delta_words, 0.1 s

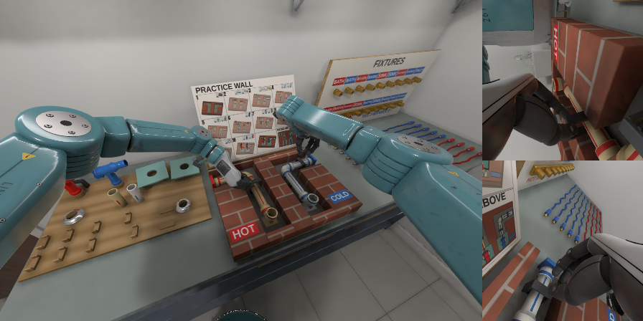R 251 412 492, 3 100 -1, 96 -2 28, 11, tips 16 34 124, 24 60 125, 7 60 125. L 29 432 353, 69 67 26, -36 1 93, 4, tips 16 -33 124, 16 -59 125, 6 -45 64. Base. Head 0 43. Camera 510, 0 68 73, 100 0 0

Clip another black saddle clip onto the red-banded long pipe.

R right 0 open 1t500500500i500500500m500499500 L right 1 down 12 near 1 tipright 1 close 4t501489497i502512496m500500499
